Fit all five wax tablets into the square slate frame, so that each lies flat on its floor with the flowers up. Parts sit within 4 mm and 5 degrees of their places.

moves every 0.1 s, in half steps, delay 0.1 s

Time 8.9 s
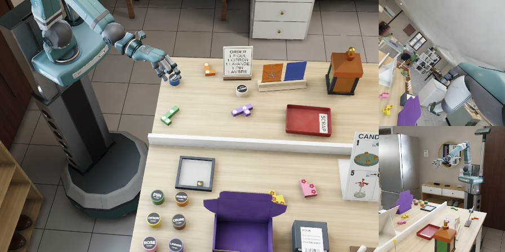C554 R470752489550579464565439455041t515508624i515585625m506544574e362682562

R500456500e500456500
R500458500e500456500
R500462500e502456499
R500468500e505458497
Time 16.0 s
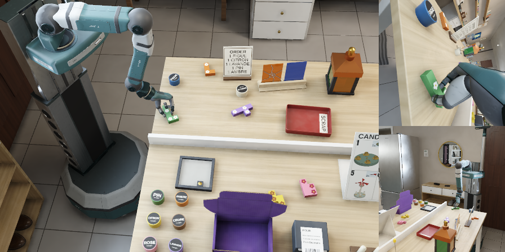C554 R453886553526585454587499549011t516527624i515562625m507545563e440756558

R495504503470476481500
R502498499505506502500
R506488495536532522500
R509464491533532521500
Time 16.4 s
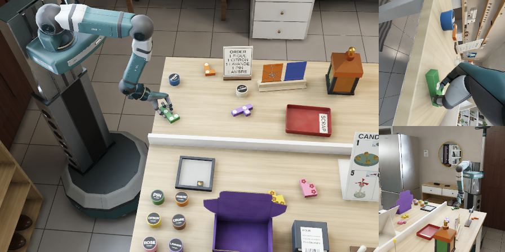C554 R453886553534579450583499555012t516527624i515562625m507545563e440756558

R505440484514518511500
R509420460504514503500
R516412429500520500500
R524422401500526500500
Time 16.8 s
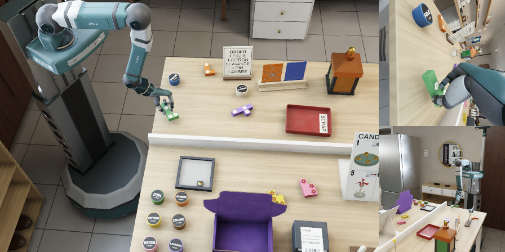C554 R454876550522587455590500543012t516527624i515562625m507545563e439742555

R526440384500528500500
R528460374500530500500
R527474367500528500500
R528488365498528501500
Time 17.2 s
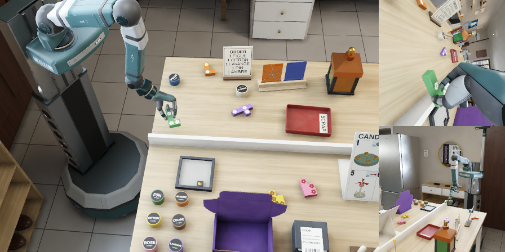C554 R459863528513587452597500525012t516527624i515562625m507545563e432727540

R530498364497526499500
R528510365499524498500
R526520366500522500500
R526532370500520500500
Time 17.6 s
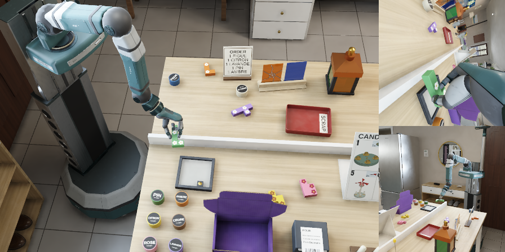C554 R465862501504587450600500507012t516527624i515562625m507545563e426727526

R524544376500518500500
R521554400500514500500
R515558427497510499500
R509554460
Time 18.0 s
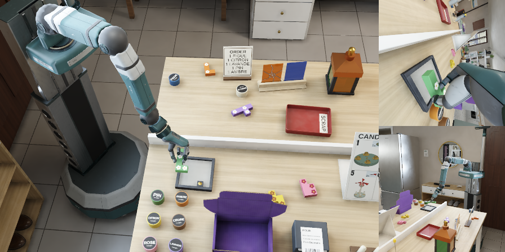C554 R470872474496587451600500493012t516527624i515562625m507545563e422742514

R504544482
R502526495500500500500
hold
hold
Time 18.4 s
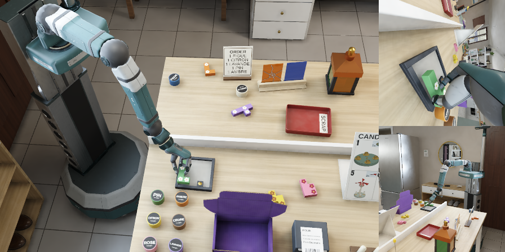C554 R471880470496587450600500491012t516527624i515562625m507545563e422749513

hold
hold
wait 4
R501500502496500497500
R504502504493498495500
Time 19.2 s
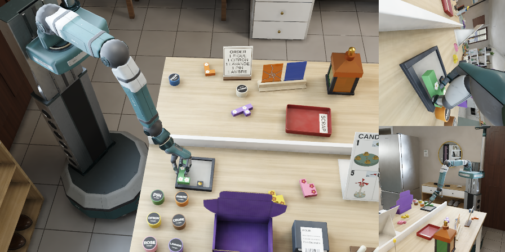C554 R471880470496587450600500491012t516527624i515562625m507545563e422749513

R504504504493496495500
R504504503
R503504501499500498500
R500506500
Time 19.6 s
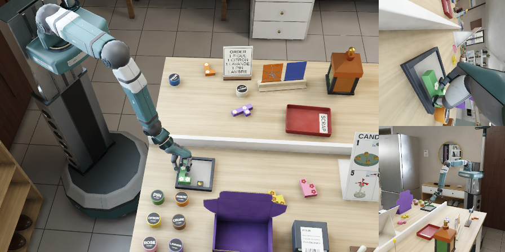C554 R472880471499585447600497493012t516527624i515562625m507545563e422751514

R500510500
R500512500
R497510499t500513496i502488496
R494504496498500501500
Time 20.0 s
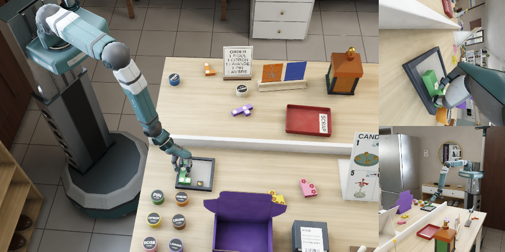C554 R472883471499585447600496493012t516527624i515562625m507545563e422753514

hold
hold
R500500500
hold
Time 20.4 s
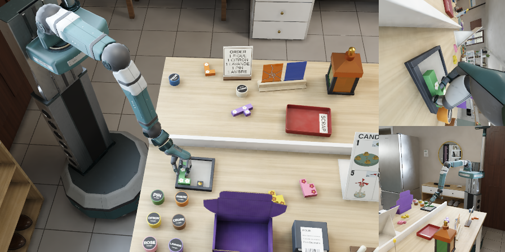C554 R471883470499585447600497493011t515528624i515562625m507545563e422753513

Rt500510498i502490498
Rt500504499i501496499
R500498500t500499500i500501500
Rt500497500i499503500
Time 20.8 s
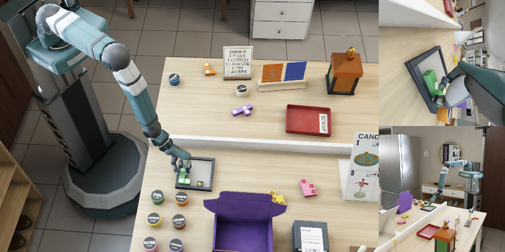C554 R471883470499585447600497493012t515527624i516563626m507545563e422753513

Rt500495500i499504500
R500494500t500489500i500512499m500501503
R500490500t500493500i500510499m500500505
R500486500i500507500m500500506
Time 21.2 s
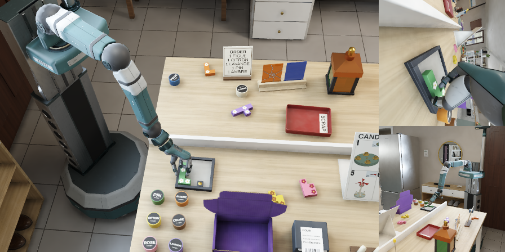C554 R471882470499585447600496493024t515520624i515571625m507545565e422752513

R498482501m500500506
R500474500m500499505
R500468500m500499504
R500468500m500499503
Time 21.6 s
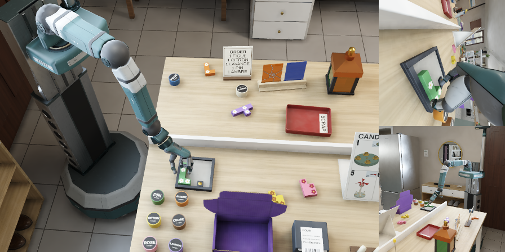C554 R471878470499584446600496493028t515518624i515576625m507545571e422749513

R499472498
R499484498
hold
R500500500
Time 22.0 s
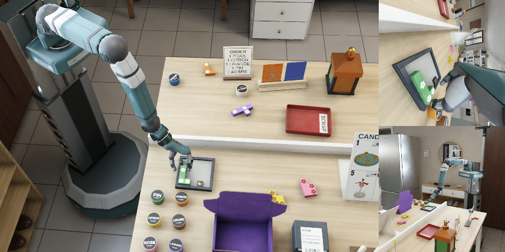C554 R471873470499584447600496493027t515518624i515576625m507544574e421744514

hold
hold
B505500502
B514500507
B526500514
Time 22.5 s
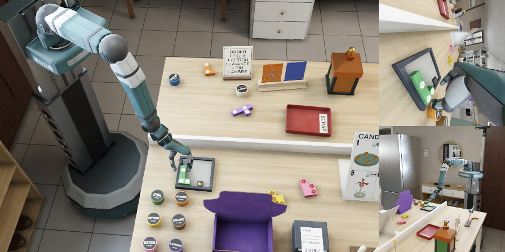C554 R472873470500584446600496493027t515518624i515576625m507544574e424744513

R504504498500500500500 B537501520
B546501525
B554501528
R500500500 B561502531
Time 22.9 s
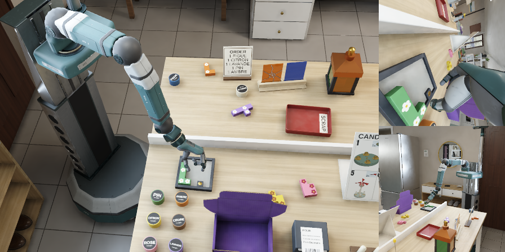C554 R489873469502584446600496498027t515518624i515576625m507544574e437744510

B567502535
B570502536
B571502535
R501498502 B570503537
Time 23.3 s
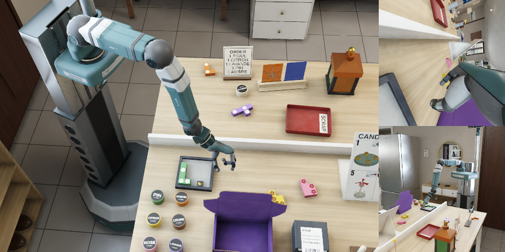C554 R525873469508584447600496509027t515518624i515576625m507544574e472744504

B567502535
R501500502 B563502532
B556502528
B548502526
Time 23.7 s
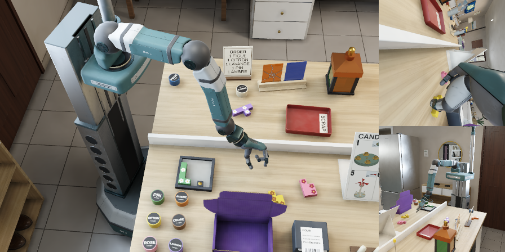C554 R557873473513585448598496519027t515518624i515576625m507544574e501744502

B539501519
R496498499 B529501513
B517500507
hold
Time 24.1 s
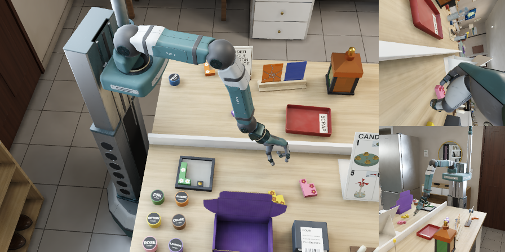C554 R574873476516584449597496524027t515518624i515576625m507544574e513744502

hold
hold
hold
hold
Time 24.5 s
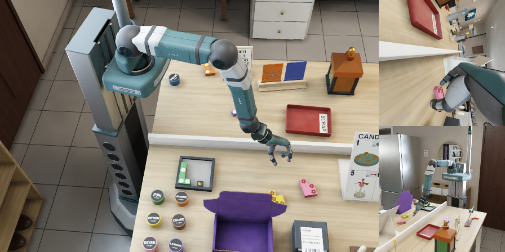C554 R575873476516584449597496524027t515518624i515576625m507544574e514744502

hold
hold
R512494488503506493500t500492501i500508500
R530492473506512487500t500488501i500512500
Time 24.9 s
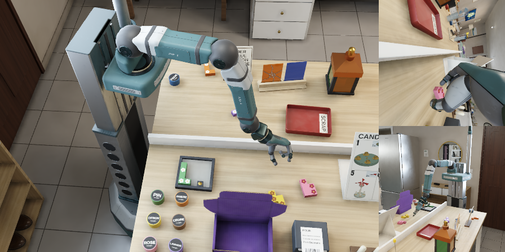C554 R575873476516584449597496524027t515518624i515576625m507544574e514744502

R548498456507516479500
R559508446509518476500
R569516439508514489500
R573522438507508505500
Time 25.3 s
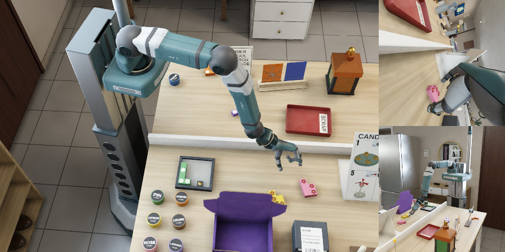C554 R586873467522585452598482512045t515506625i515587625m507544574e513753498

R568524443505502517500
R558524455502496524500
R543522467499494522500
R529522479500494516500
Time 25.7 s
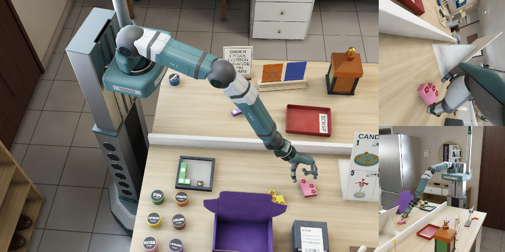C554 R597878457512588454599492511045t515506625i515588625m507544574e512764497

R513514490
R504506497500498502500
hold
R500500502500500500500
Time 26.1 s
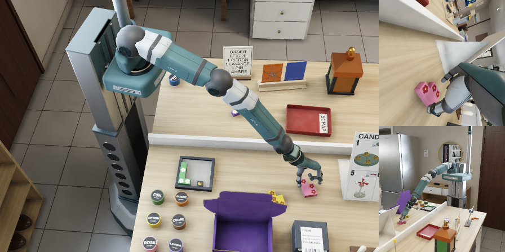C554 R601881454506589454599500513045t515506625i515588625m507544574e510773498

hold
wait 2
R499504496t500503500i500495500
R499510494
R499518496
